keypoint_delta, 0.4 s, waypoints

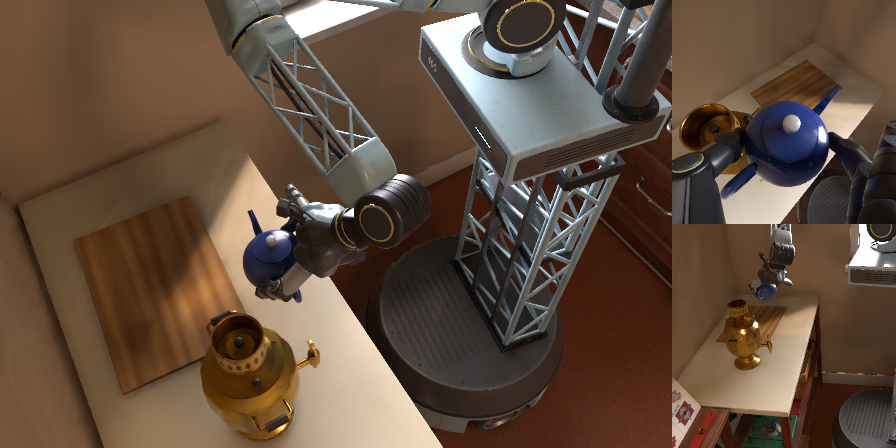R -131 921 601, -66 73 20, 27 -2 96, 101, tips 0 -59 176, 30 125 157, 0 65 179, -30 124 157. Camera 2077, -3 81 59, 100 4 0

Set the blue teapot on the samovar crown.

R529479433502500519498500489t500520499i500500499m500474500r500500500
